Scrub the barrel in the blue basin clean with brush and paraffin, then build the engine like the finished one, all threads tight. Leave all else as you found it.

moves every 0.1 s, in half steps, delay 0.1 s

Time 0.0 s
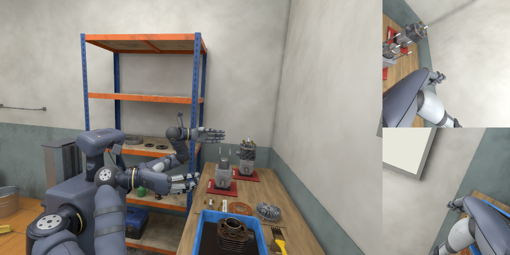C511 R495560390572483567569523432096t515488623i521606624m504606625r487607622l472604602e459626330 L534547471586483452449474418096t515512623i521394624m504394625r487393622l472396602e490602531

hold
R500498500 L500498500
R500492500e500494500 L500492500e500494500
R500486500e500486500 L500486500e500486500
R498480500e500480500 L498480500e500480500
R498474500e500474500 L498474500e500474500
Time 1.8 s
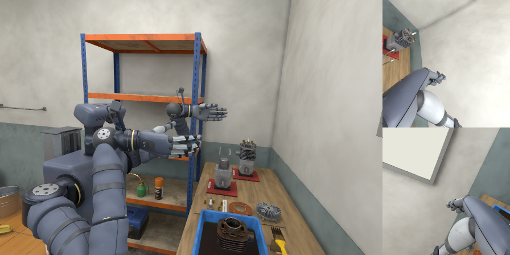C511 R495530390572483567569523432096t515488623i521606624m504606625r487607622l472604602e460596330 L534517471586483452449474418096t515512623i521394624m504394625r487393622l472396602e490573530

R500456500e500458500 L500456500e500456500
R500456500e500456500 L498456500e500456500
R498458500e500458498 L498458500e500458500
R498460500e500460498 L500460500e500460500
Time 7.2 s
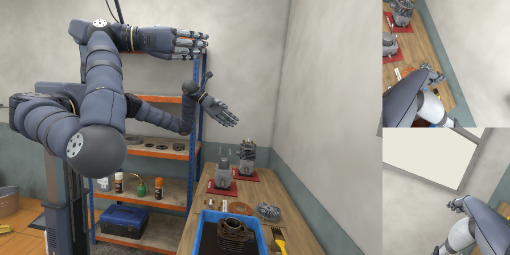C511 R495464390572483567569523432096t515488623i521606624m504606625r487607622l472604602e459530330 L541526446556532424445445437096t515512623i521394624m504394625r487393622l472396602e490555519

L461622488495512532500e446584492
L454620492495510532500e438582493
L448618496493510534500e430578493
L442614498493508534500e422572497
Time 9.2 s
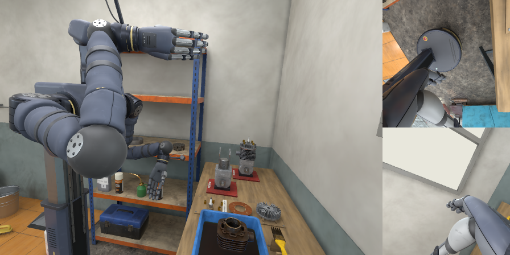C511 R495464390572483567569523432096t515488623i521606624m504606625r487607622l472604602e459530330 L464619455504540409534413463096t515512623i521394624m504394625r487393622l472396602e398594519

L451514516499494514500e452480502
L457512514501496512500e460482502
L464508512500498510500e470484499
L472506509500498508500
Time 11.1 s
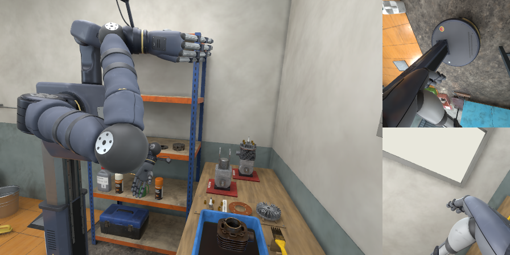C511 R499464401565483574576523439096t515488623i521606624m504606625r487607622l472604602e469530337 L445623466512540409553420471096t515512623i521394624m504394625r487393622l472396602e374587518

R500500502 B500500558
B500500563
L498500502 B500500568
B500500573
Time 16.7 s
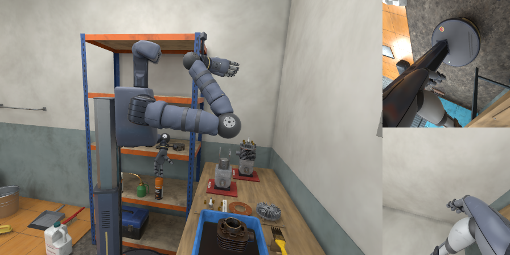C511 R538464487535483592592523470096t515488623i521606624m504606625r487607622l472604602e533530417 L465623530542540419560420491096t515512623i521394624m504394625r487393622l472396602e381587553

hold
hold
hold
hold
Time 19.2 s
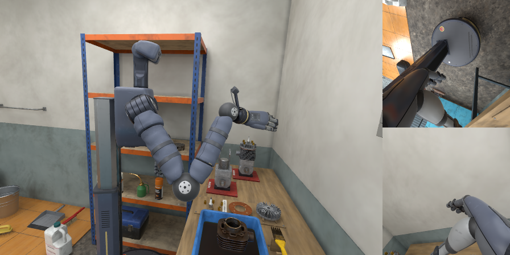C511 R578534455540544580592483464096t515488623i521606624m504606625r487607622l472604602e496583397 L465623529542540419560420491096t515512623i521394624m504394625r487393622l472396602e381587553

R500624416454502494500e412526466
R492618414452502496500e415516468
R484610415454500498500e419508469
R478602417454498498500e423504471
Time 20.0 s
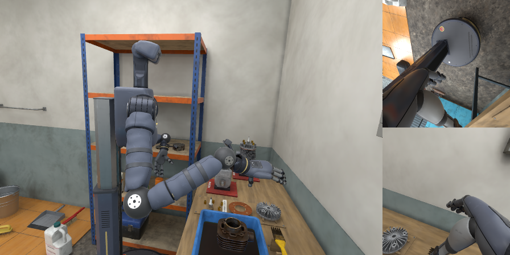C511 R573584417544583535590459485096t515488623i521606624m504606625r487607622l472604602e460588383 L465623529542540419560420491096t515512623i521394624m504394625r487393622l472396602e381587553

R474550447470496501500e457490484
R476540455474496501500e465490485
R480528465480496501500e474490489
R487518475486498501500e482492493
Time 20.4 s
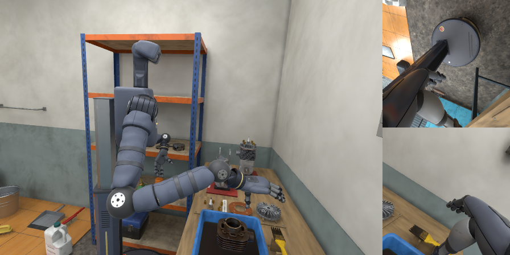C511 R568595405542589519590457497096t515488623i521606624m504606625r487607622l472604602e450586379 L465624529542540419560420491096t515512623i521394624m504394625r487393622l472396602e381587553

R491512484490498502500e490496496
Re496498498
R500500498
hold
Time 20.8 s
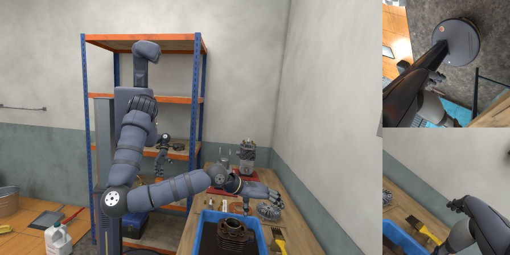C511 R565598399541591511591458503096t515488623i521606624m504606625r487607622l472604602e447585378 L465623529542540419560420491096t515512623i521394624m504394625r487393622l472396602e381587553

hold
R524524503508506510500t500501501i500499501m500498500r500498500l500499501
R548550504517510521500t500510501i500490501m500490500r500490500l500493504
R558560506519510527500t500512501i500487501m500488500r500488500l500492504
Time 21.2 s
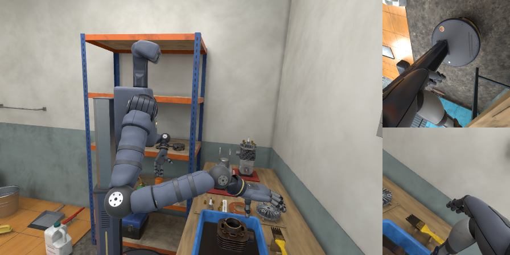C511 R568602400537592514593463498096t515489623i521604625m504605625r488605622l472603603e450585379 L465623529542540419560420491096t515512623i521394624m504394625r487393622l472396602e381587553

R558560506517510527500t500515501i500487500m500488500r500488500l501492504
R554558506517510527500t500512500i500490500m500488500r500488500l501492503
R552558504519510525500t500512501i500495501m500497500r500494500l500493503
R554558504519510525500t500502500i500497500m500498500r500498500l499500500
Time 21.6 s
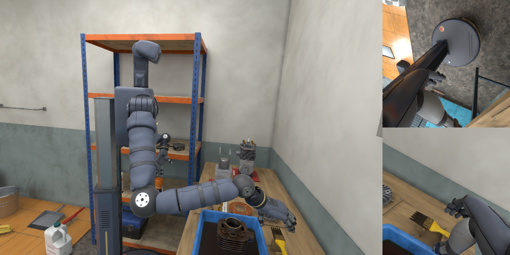C511 R581616401518595525598485488066t515507624i521588625m504589625r488588622l473592608e467587383 L465623529542540419560420491096t515512623i521394624m504394625r487393622l472396602e381587553

R552554504517510523500t500507500i500496500m500498500r500498500l500497501
R532532503511506514500t501521497i500489499m500493499
R508510502502502504500t500502500i500498500m500498500
Rt500491500i500503500m500499500l499503499
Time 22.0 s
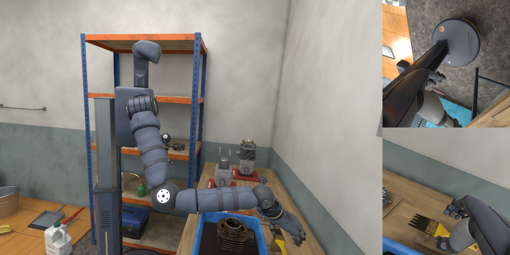C511 R589625402506594534598500482046t516522624i521580625m504585625r488586622l473587610e482585389 L465624530542540419560420492096t515512623i521394624m504394625r487393622l472396602e381587553

Ri500506500l499503499
hold
hold
R502502500
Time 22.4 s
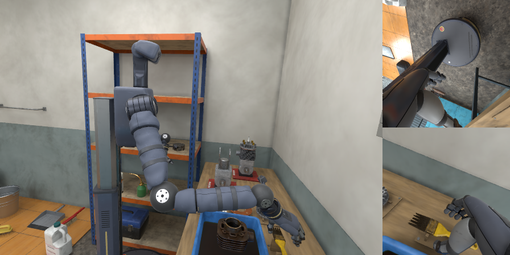C511 R588625402507594534598500482062t515509624i521585625m504585625r488586622l473587610e481586389 L465623529542540419560420491096t515512623i521394624m504394625r487393622l472396602e381587553

hold
hold
hold
R502500500
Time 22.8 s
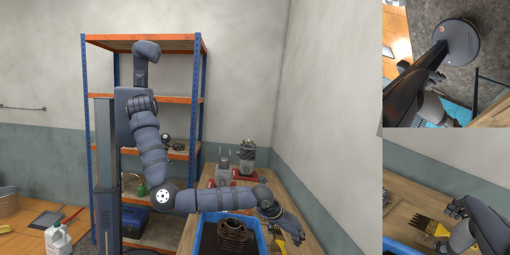C511 R588625402507594534598500482062t515508624i521585625m504585625r488586622l473586610e481586389 L465623529542540419560420491096t515512623i521394624m504394625r487393622l472396602e381587553

hold
R500508504
R501522512500502500500
R501532516
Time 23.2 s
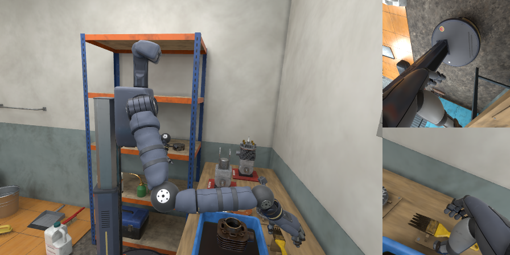C511 R589626403507594534598500481062t515508624i521585625m504585625r488586622l473586610e482586389 L465623529542540419560420491096t515512623i521394624m504394625r487393622l472396602e381587553

R503534516500502502500
R503532514
R503528512
R500522508
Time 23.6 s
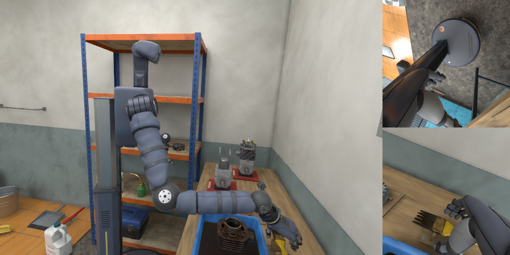C511 R589633406506594534598501480062t515508624i521585625m504585625r488586622l473586610e482588392 L465624530542540419560420491096t515512623i521394624m504394625r487393622l472396602e381587553

hold
hold
Rt500505500i500496500m500496500r500496500l500500499
Rt500506500i500495500m500495500r500495500l500499499
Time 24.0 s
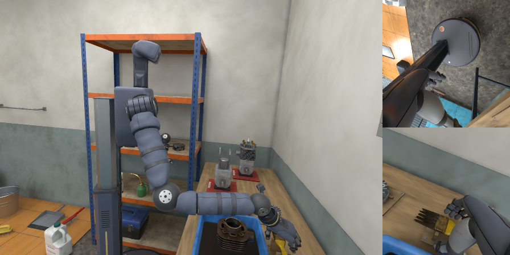C511 R589635407506594534598500480062t515508624i521585625m504585625r488586622l473586610e482588394 L465623530542540419560420491096t515512623i521394624m504394625r487393622l472396602e381587553

Ri500495500m500495500r500495500l500500499
Rt500504500i500495500m500495500r500495500l499502499
Rt500504500i500495500m500495500r500495500l499503498
Rt500504500i500495500m500495500r500495500l499504498
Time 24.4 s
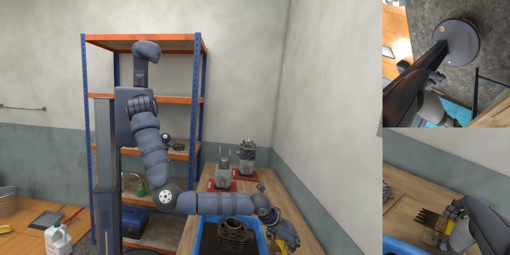C511 R589635407506594534598501480050t515514624i521579625m504579625r488580622l474582611e482588394 L465623529542540419560420491096t515512623i521394624m504394625r487393622l472396602e381587553

Rt500504500i500495500m500495500r500495500l499508498
Rt500504500i500495500m500495500r500495500
Rt500504500i500495500m500495500r500495500
Rt500504500i500500499m500495500r500495500
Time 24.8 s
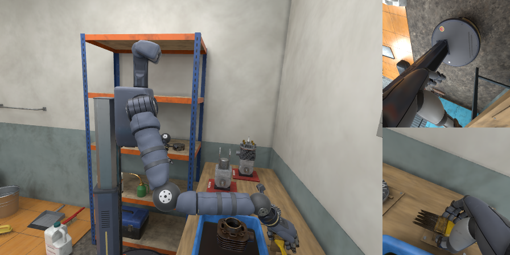C511 R589635407506594534598500480038t515520624i521574626m504572625r488572622l473589609e482588394 L465623529542540419560420491096t515512623i521394624m504394625r487393622l472396602e381587553

Rt499499500m500498500r500495500
Rt501516496i500490498m500496498r500496500
Rt503534489i499480496m500492497l500499500
Rt505544480i499475493m500487495l500498501
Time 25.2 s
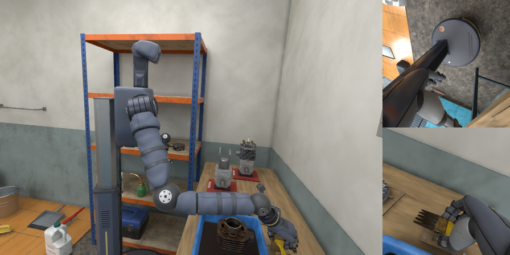C511 R589635407506594534598500480033t516523624i521571625m504571625r488567622l472590609e482588394 L465623530542540419560420491096t515512623i521394624m504394625r487393622l472396602e381587553

Rt504542481m501486495
R500502500i500473491m501484494r500493498l500498501
Rl500499500
Ri499473491
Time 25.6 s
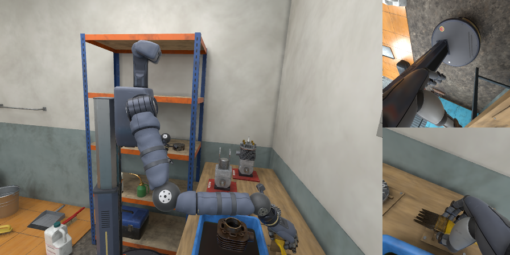C511 R589635407507594534598500480031t516525624i522571625m504571625r487565622l472588610e482588394 L465623530542540419560420491096t515512623i521394624m504394625r487393622l472396602e381587553

hold
R500496502
R498466500
R496434498498500500500
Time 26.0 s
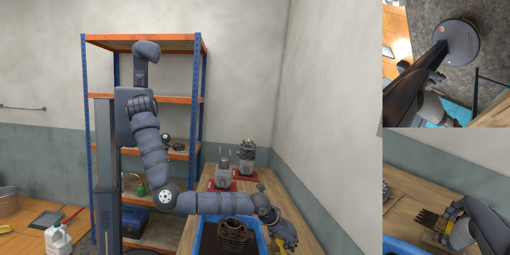C511 R589634407506594534598501480031t517525624i521571625m504570625r487564621l473584611e482588394 L465624530542540419560420491096t515512623i521394624m504394625r487393622l472396602e381587553

R484428493490500500500
R468442491480498503500
R451458488472498505500
R439472485466500507500
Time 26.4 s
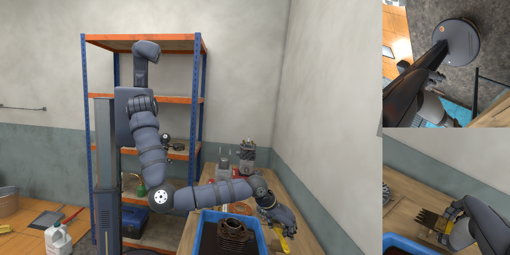C511 R584620405505597523598499481031t517525624i521571625m504570625r487564621l473584611e480586389 L465623529542540419560420491096t515512623i521394624m504394625r487393622l472396602e381587553

R437478483464500508500t502542481l500504499
R435480483464498508500
R435480483464498508500
R435482483462498510500
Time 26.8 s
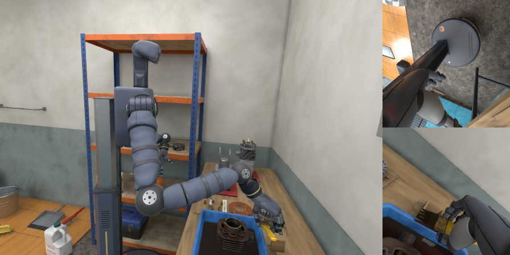C511 R570616400500600497598499481031t517525624i521571625m504570625r487564621l473587610e472585382 L465623529542540419560420491096t515512623i521394624m504394625r487393622l472396602e381587553

R437482483462500510500
R437482483464500508500
R435484481464498508500
R435486481464498510500
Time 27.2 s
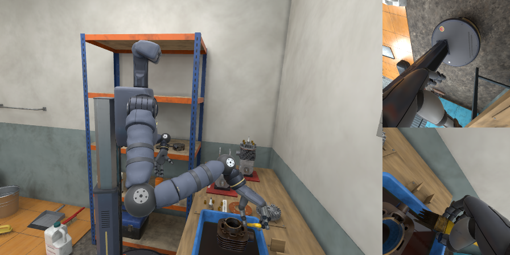C511 R557612395496596472598499481031t517525624i521571625m504570625r487564621l472588610e465581376 L465624530542540419560420491096t515512623i521394624m504394625r487393622l472396602e381587553

R441494482466500507500t501542481
R449508486470500507500
R464528490478500505500
R478546493486500505500
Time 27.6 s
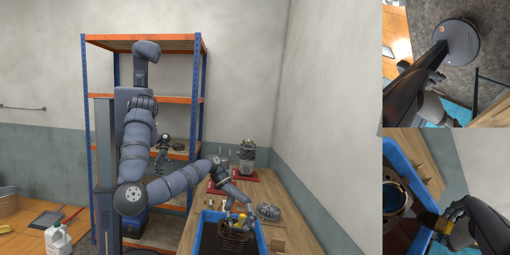C511 R543611390491585448598499482031t516525624i521571625m504570625r487564621l472588610e460578372 L465623530542540419560420491096t515512623i521394624m504394625r487393622l472396602e381587553

R488566497492500502500
R496578500
R500584500
R502580500e495516516
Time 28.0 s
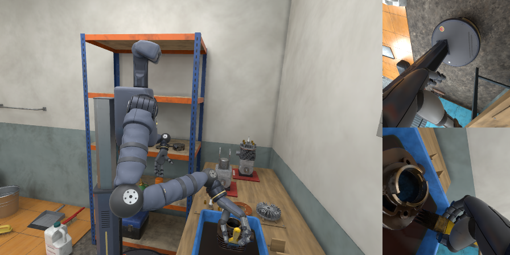C511 R541626389490582443598500482031t516525624i521571625m504570625r487564621l472588610e456581374 L465623529542540419560420491096t515512623i521394624m504394625r487393622l472396602e381587553

R504556500
R510528500
R512510499
R510502500
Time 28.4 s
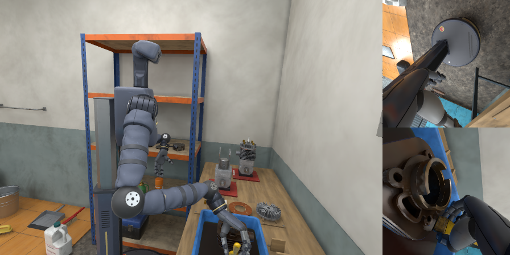C511 R542637389490582443598500482031t516525624i521571625m504570625r487564621l472588610e456584377 L465623529542540419560420491096t515512623i521394624m504394625r487393622l472396602e381587553

R502498500
R492496500t500541481r501495499
R488492501
R488482503
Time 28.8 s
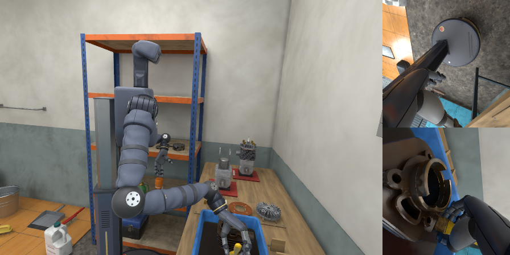C511 R542636389490582443598500482031t515525624i521571625m504570625r487565622l472588610e456584377 L465624529542540419560420491096t515512623i521394624m504394625r487393622l472396602e381587553

R492450502
R498416502
R502398502
R502398508e527478481
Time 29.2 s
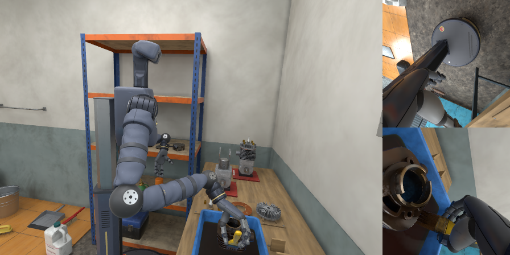C511 R541623390490582444598499482031t514525624i521571625m504570625r487565622l473588610e455581374 L465623529542540419560420491096t515512623i521394624m504394625r487393622l472396602e381587553

R505424530500498502500
R508458546
R505484534
R503494512
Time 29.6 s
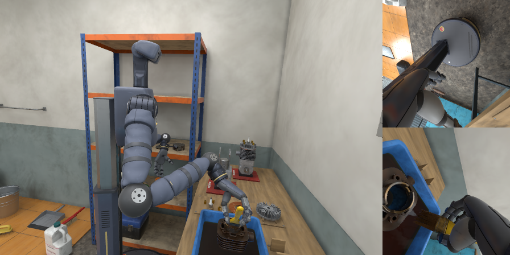C511 R542609396491582444599500483031t514525624i521571625m504570625r487565622l473588610e462580374 L465624529542540419560420491096t515512623i521394624m504394625r487393622l472396602e381587553

hold
Rt503542481m500485495
hold
hold
